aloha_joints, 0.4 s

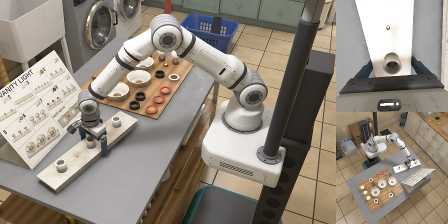R joints -32 47 91 -4 40 -43, 577 309 32, 5 -1 -100, 98 -21 6, 104. Torso joints 552. Base. Camera -62 1081 1015, 29 -71 -64, -92 -40 2
[-0.553, 0.822, 1.591, -0.064, 0.690, -0.753, 0.94, 0.552, 0.000, 0.000, 0.000]

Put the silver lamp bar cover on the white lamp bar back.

[-0.553, 0.835, 1.594, -0.064, 0.673, -0.753, 0.82, 0.552, 0.000, 0.000, 0.000]
